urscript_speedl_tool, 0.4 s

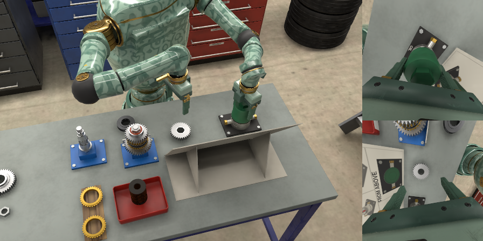R -5 920 825, 1 100 0, -57 1 82, 90. L 253 1017 878, 0 100 1, 54 0 -84, 77. Base. Camera 1105, 1 78 63, 100 -1 0

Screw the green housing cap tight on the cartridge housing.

speedl(in_tool([0.000, 0.000, 0.000, 0.00, 0.00, 0.00]), a=5) # right
rq_move(45) # right
speedl(in_tool([0.000, -0.001, 0.000, 0.00, 0.00, -0.01]), a=5) # left
rq_move(32) # left
set_base([0.000, -0.001, -0.003])
